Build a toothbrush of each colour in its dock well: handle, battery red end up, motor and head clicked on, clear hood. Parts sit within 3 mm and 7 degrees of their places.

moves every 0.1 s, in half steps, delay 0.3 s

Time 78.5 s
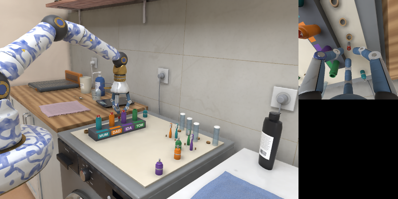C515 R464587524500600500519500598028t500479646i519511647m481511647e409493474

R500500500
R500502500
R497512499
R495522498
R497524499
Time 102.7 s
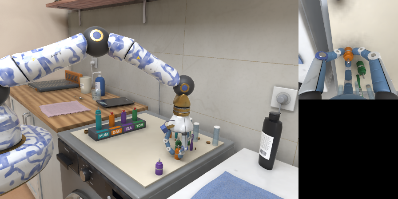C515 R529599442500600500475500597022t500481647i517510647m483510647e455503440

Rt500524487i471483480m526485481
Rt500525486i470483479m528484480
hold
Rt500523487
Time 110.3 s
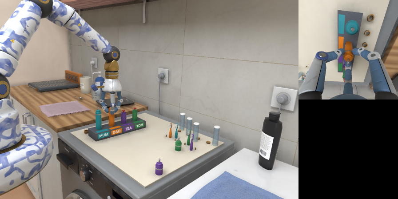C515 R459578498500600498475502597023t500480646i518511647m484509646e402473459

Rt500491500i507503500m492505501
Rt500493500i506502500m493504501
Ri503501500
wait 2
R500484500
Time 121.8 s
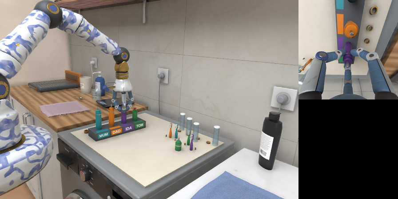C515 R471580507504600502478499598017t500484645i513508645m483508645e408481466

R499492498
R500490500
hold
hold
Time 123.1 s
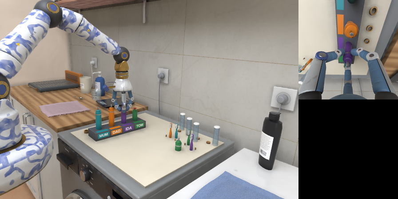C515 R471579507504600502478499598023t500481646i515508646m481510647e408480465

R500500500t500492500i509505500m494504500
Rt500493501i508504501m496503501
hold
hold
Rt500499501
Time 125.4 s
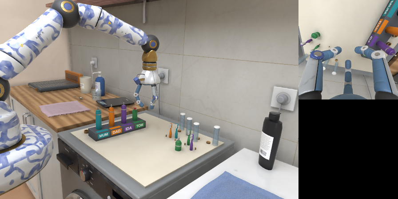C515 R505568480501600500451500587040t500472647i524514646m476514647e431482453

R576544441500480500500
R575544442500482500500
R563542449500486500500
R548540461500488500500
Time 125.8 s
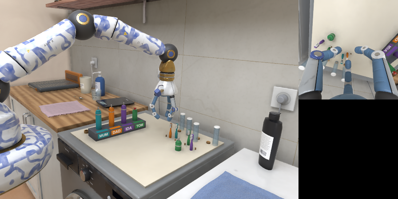C515 R521576467500600500439500579040t500472647i524514646m476514647e445493448

R530532475
R515526489
R504514498
R500504500499498498500
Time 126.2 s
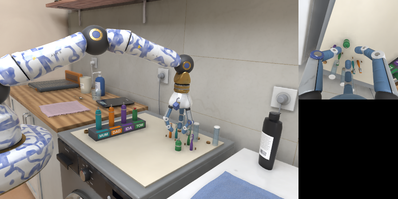C515 R532584459499600500432500574040t500472647i524514646m476514647e455503443

R500500500
hold
R500502500
R500520500
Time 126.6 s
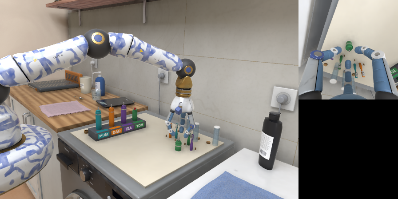C515 R532586458500600499432500573040t500472647i524514646m476514647e455504443

R498538501
R497548499
R499546498
R499538498
R500526500
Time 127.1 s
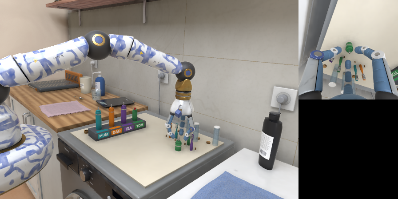C515 R532592458500600499432500573040t500472647i524514646m476514647e456507443

R498512501
R500504500
hold
Rt500503500i498499500m503499500
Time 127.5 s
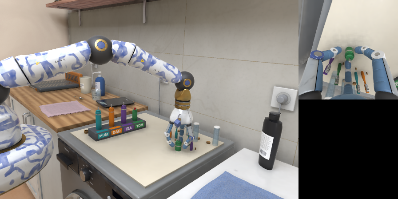C515 R532599458500600499432500573040t500472647i524514646m476514647e457510443

Rt500505500i496498500m505498500
Rt500505500
Rt500505500i496498500m505497500
Rt500505500i496498500m505497500
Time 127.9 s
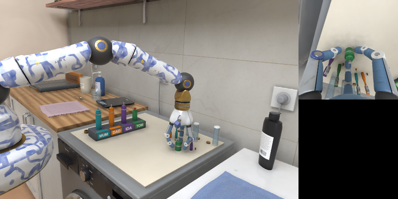C515 R532599458500600499432501573034t500475647i522512646m479513647e457510443

Rt500505500
Rt500505500i496498500m505497500
Rt500505500i500501500m501500500
Rt500505500
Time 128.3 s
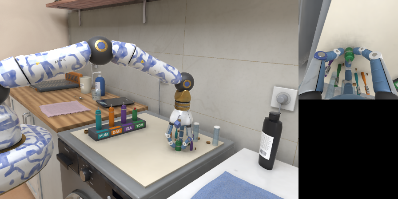C515 R532599458500600499432501573025t500481647i519511646m483510647e457510443

Rt500511494i485491492m516491491
Rt500521487i470482480m531482478
Rt500529479i461477467m539476465
Ri462479468m538478466
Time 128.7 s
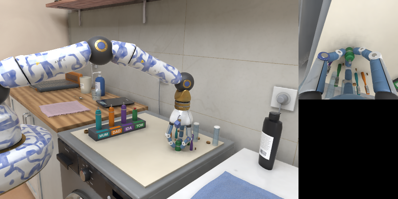C515 R532599458500600499432501573021t500485647i518511646m484510647e457510443

hold
Ri463479469
Rm538479466
hold
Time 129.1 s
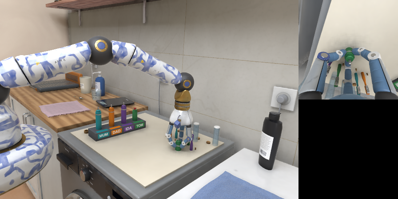C515 R532599458500600499432501573017t500486645i517510646m485508646e457510443

R500496500
R500482500e495494504
R497468503e492486506
R488462517e484476509
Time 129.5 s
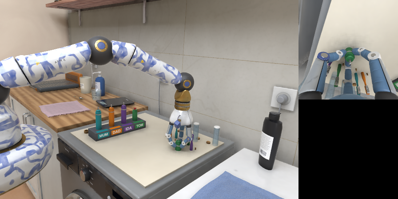C515 R532599458500600499432500573017t500486645i517510646m485508646e457510443

R475462531500502500500e477468517
R459460550501504502500e466462527
R445458567e456458533
R437458575501502502500e450460536
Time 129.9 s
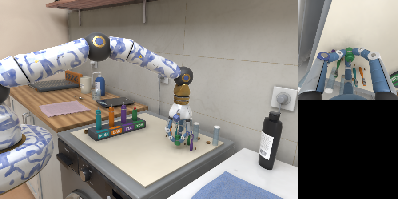C515 R530592461500600499432501574017t500486645i517510646m485508646e454505446

R436460577501504502500
R437462579
R435464580501504502500
R435466578t500527481i462480468m539480466
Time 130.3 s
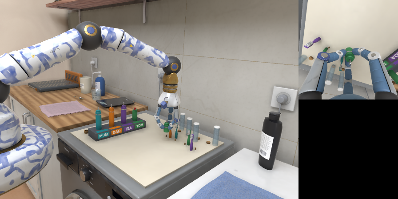C515 R517583476499600500434499575017t500486645i517510646m485508646e444497453

R435466578501504502500
R435468578
R435470580499504503500e459496530
R437472579e461502531
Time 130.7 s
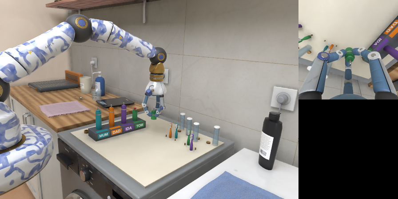C515 R504576493499600501436499577017t500487645i517510646m485509646e434491458

R440478576501502502500e466502527
R448486564501502502500
R459492550501502502500
R474506530501502502500
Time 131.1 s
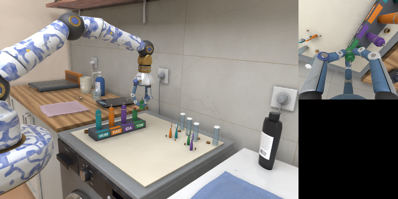C515 R491570510498600501438498578017t500487645i517510646m485509646e426491464

R488516512t500526483
R497514503
hold
hold
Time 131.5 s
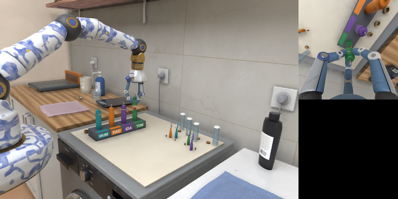C515 R484571517497600501439497579017t500487645i517510646m485509646e424492467

hold
R500502500502500499500
R500506500
R501510502504500500500
R501512502
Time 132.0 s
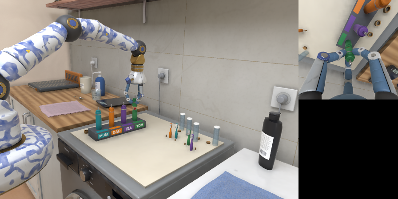C515 R485572517497600502439497579017t500487645i517510646m485509646e424492467

R500510500
R499510498
R499510498
R500512500i461480468m540480465
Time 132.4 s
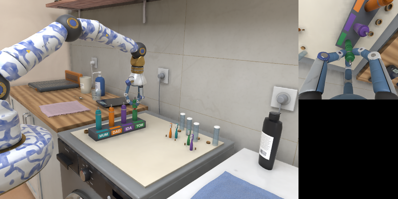C515 R485574517497600503439495579017t500487645i517510646m485509646e424492467

R500512500
R500512500
R500514500
R500518500
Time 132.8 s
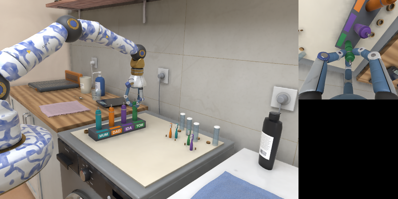C515 R485577517497600504439495579017t500487645i517510646m485509646e424493467

R500522500
R499526498t500525484i461481468m539480466
R499530498t500526482i463478469m537477468
R498534501
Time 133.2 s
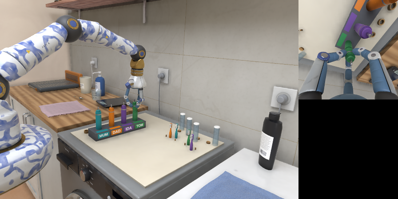C515 R485577517498600504439495579017t500488644i517510646m486510646e424493467

R501528502
R499532498
R500536500
R500540500
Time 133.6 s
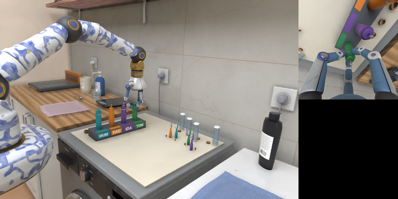C515 R485579517497600504439495579017t500487644i518509645m486510646e425494468

R501502502
R501502502498500501500
hold
hold
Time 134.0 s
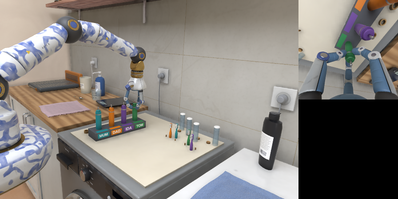C515 R485579517497600504439495579017t500487644i518509645m486509646e425494467

hold
hold
R499500498
R499496498
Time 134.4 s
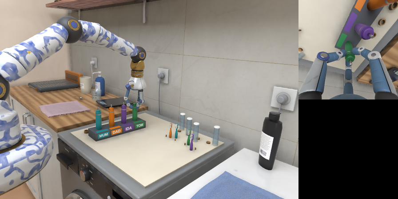C515 R485579517497600504439495579017t500487644i518509645m486509646e425493467

R500492500
R500490500
hold
hold
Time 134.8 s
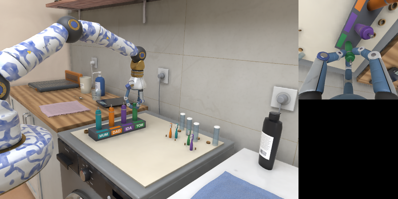C515 R485578517497600504439495579017t500487644i518509645m486509646e425493467

hold
R499504498
R499508498t500521487i470484479m530482478
Rt500508496i489494495m511493494
R500502500t500499500i500500501m500500501
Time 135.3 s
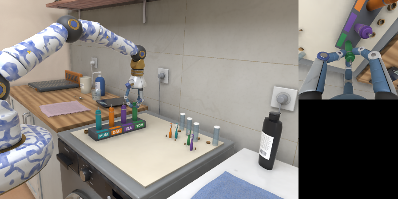C515 R485578517497600504439495579017t500487644i518509645m486509646e425493467

Rt500499500i501500500m499501500
Rt500499500i501501500m499501500
Rt500499499i501501499m499501499
Rt500494500i504503499m494503499
